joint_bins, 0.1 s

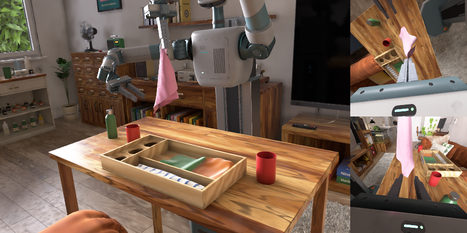R joints 88 73 -100 116 -31 46 -74, 488 -230 165, 0 92 -39, 99 -4 -11, 40. L joints 144 9 -112 97 135 -85 -36, 482 -38 402, 8 18 -98, -94 34 -2, 2. Torso joints 604. Base. Camera 1425 802 460, -73 -63 -28, -64 77 -6

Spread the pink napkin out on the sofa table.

128 128 129 127 129 130 126 79 127 130 131 131 124 129 120 0 128 128 128 128
